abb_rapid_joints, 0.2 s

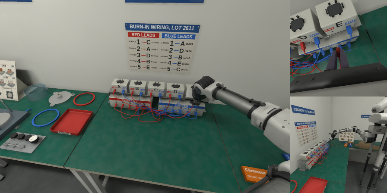R joints 69 103 -98 99 80 -54 44, 848 -193 169, 53 -6 -84, -12 -99 -1, 11. Torso joints 654. Base. Head 7 39. Camera 255 10 657, 77 10 -62, 13 -99 0
MoveAbsJ [68.9,103.3,-98.3,98.8,80.1,-54.4,43.9], vmax, fine, tool0;
g_MoveTo 10.7;
Set_torso [653.8];
Set_base [0.0,0.0,0.0];
Set_head [7.2,38.7];

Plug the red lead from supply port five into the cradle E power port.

MoveAbsJ [64.3,100.1,-99.1,90.0,83.4,-52.2,32.5], vmax, fine, tool0;
g_MoveTo 0.0;
